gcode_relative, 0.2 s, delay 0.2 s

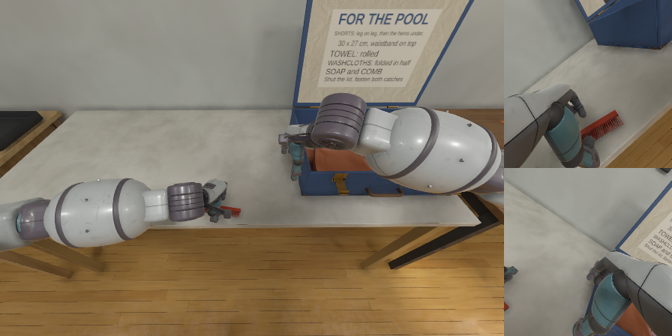R 602 -123 206, -1 4 -100, 100 7 -1, 93, tips 21 2 153, 30 115 155, 6 115 155. L 544 118 25, 0 0 -100, -99 16 0, 28, tips 24 -25 133, 25 -91 135, 9 -54 93. Base. Head 0 49. Camera 198 0 633, 66 0 -75, 0 -100 0

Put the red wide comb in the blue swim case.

T1 G91 G1 X0.0 Y0.0 Z0.0 A0.0 B0.0 C0.0 S93.1
T2 G91 G1 X-0.1 Y-0.1 Z-6.5
